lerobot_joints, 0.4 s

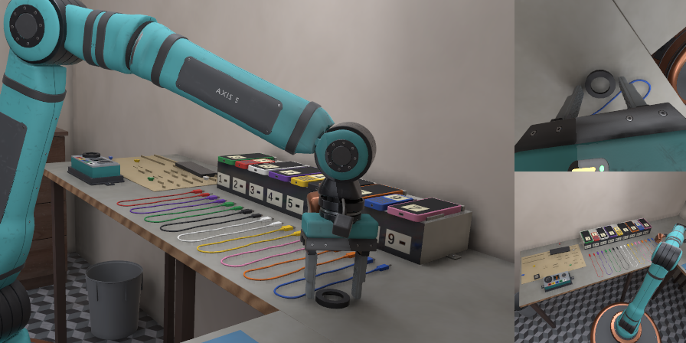R joints 34 13 99 0 68 -114, 645 -395 17, 0 0 -100, -98 18 0, 65. Camera 289 -1100 360, 29 94 -20, 96 -29 5
{"j1.pos": 34.1, "j2.pos": 12.9, "j3.pos": 99.0, "j4.pos": 0.2, "j5.pos": 68.1, "j6.pos": -113.6, "grip.pos": 59}

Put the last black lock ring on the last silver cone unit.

{"j1.pos": 34.1, "j2.pos": 13.1, "j3.pos": 99.0, "j4.pos": 0.2, "j5.pos": 68.0, "j6.pos": -113.1, "grip.pos": 42}
